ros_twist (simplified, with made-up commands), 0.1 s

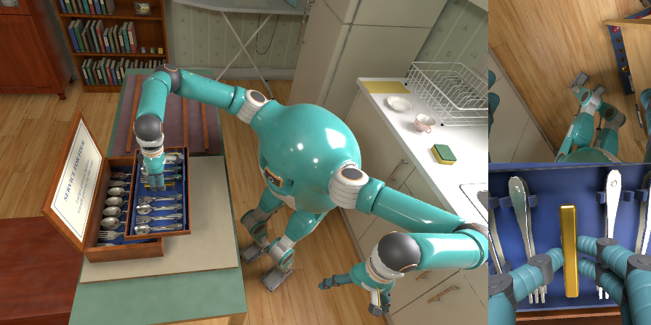R 523 -162 148, -2 0 -100, 51 86 -1, 8, tips 0 -12 145, 12 13 146, -12 12 147. L 319 440 186, -1 0 -100, 57 -82 -1, 126, tips 0 75 145, 12 -74 147, -12 -74 147. Base. Camera 747 426 914, -48 -48 -73, -77 63 10

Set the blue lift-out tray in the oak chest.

right_twist: {linear: {x: 0.177, y: -0.112, z: -0.003}, angular: {x: 0.04, y: 0.04, z: 0.00}}
right_gripper: {position: 0.000}
right_thumb: {thumb_x: 0.000, thumb_y: 0.000, thumb_z: 0.000}
right_index: {index_x: 0.000, index_y: 0.000, index_z: 0.000}
right_middle: {middle_x: 0.000, middle_y: 0.000, middle_z: 0.000}
left_twist: {linear: {x: 0.000, y: 0.000, z: 0.000}, angular: {x: 0.00, y: 0.00, z: 0.00}}
left_gripper: {position: 0.126}
left_thumb: {thumb_x: 0.000, thumb_y: 0.000, thumb_z: 0.000}
left_index: {index_x: 0.000, index_y: 0.000, index_z: 0.000}
left_middle: {middle_x: 0.000, middle_y: 0.000, middle_z: 0.000}
cmd_vel: {linear: {x: 0.000, y: 0.000}, angular: {z: 0.00}}
